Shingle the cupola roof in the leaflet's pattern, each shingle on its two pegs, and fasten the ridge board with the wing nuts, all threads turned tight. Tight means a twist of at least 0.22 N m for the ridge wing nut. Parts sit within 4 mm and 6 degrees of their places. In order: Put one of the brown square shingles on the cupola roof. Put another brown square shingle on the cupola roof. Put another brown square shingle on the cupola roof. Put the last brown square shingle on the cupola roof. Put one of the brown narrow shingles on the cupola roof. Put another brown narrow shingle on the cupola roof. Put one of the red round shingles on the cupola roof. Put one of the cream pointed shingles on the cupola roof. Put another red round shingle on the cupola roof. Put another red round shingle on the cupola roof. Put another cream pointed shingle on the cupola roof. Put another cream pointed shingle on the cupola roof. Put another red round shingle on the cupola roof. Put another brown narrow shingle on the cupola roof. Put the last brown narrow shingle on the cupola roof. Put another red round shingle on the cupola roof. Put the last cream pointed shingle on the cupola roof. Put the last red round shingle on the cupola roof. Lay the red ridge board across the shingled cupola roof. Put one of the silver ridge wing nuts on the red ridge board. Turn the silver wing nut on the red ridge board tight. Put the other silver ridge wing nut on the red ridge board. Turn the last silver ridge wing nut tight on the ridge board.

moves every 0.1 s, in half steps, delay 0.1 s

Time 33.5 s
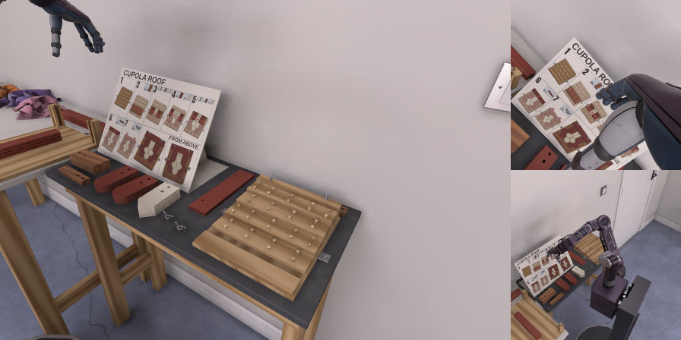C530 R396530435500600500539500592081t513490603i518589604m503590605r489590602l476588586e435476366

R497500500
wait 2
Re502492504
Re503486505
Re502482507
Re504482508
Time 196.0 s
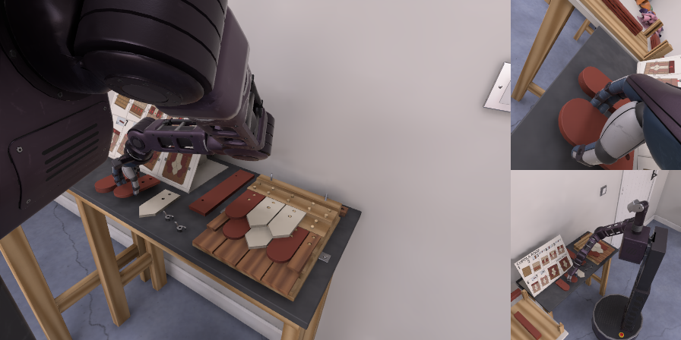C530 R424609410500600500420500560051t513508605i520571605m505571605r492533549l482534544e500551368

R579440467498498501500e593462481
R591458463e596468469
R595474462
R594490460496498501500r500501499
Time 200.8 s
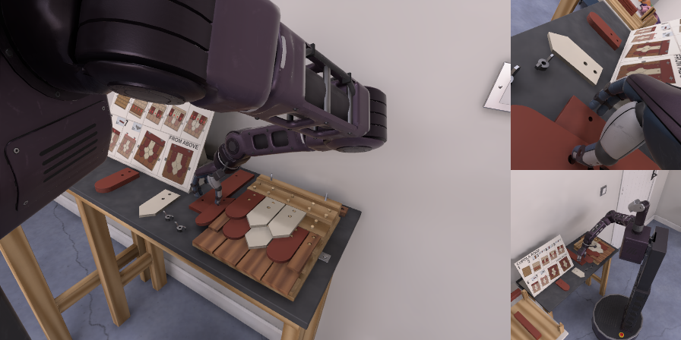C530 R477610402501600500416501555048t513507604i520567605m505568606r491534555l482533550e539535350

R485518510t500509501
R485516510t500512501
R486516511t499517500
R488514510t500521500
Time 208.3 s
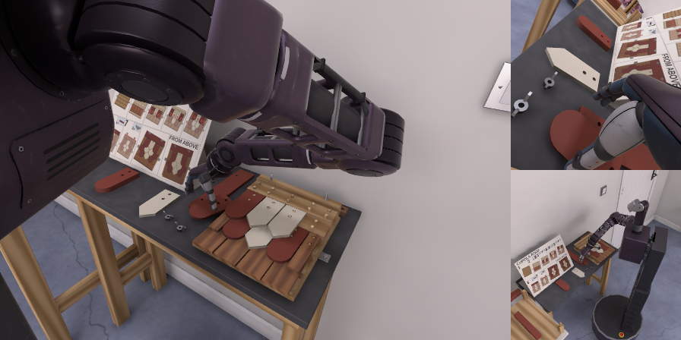C530 R475606395499600501426498567080t513493604i520585605m505586606r491534555l482533550e542540341

hold
hold
hold
R500502500503504503500t500506500i500495500m500491500
R502506499505510509500
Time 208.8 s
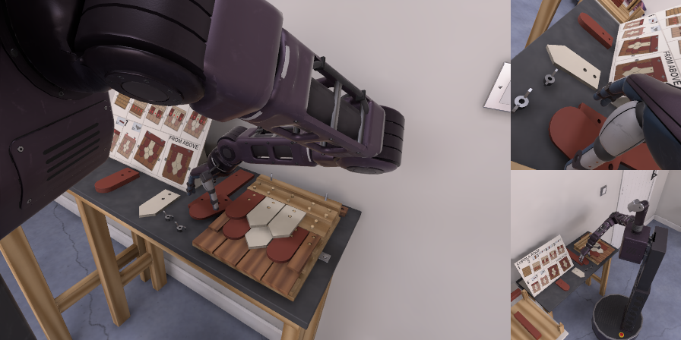C530 R475606395500600500426500567080t513493604i520585605m505585606r491534555l482533550e542539342

R500508497506512511500t500505500i500496500m500496500
R501508494506512511500t500505500i500496500m500497500
R502506496506512511500i500498500
R502506496506512511500t500518500i499492501m500490499r500500499l500500499
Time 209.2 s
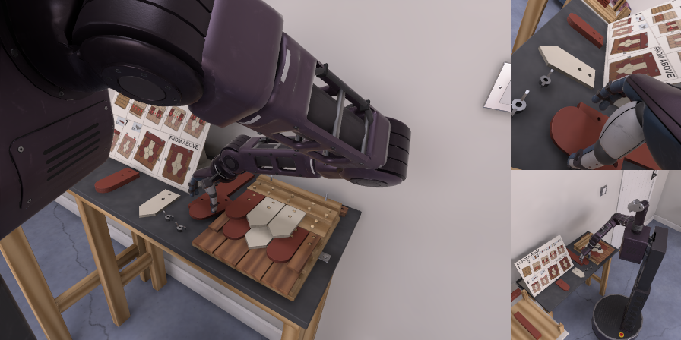C530 R476608394492600505432491573065t513501605i520578606m505577606r491534555l482533550e543542337

R500506497t500506500i500498500m500497499r501500500l500501500
R499506498t500497500m500502500r500500501l500500501
R497506500r500500501l500500501
R497508500t500494500
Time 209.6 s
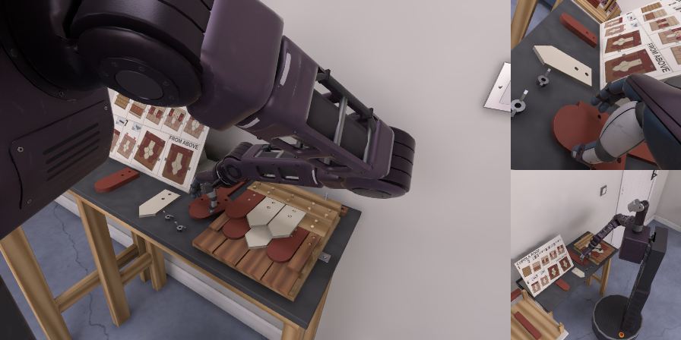C530 R476609394489599507436487575057t513506605i520575606m505575605r492534555l482533550e543544334

R497512500
R497516500
R497516500
R500514500
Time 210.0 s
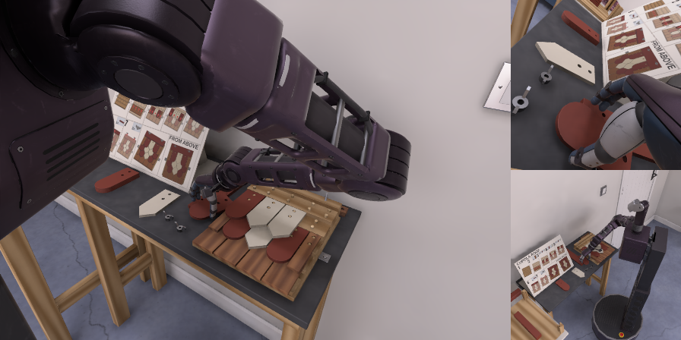C530 R476612394489599507436487575061t513502605i520576606m505576605r492534556l482533550e543545334

R499508498
R497504500
R497502500
hold
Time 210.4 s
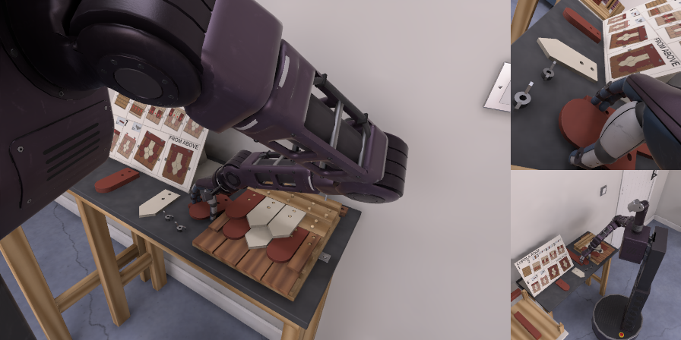C530 R476613394489599507436487575061t513502605i520576606m505576605r492534556l482533550e542546334

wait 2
Rt500509500i500496500m500495500
hold
Rt500503500i500496500m500495500
Rt500498500i499500500m500499500
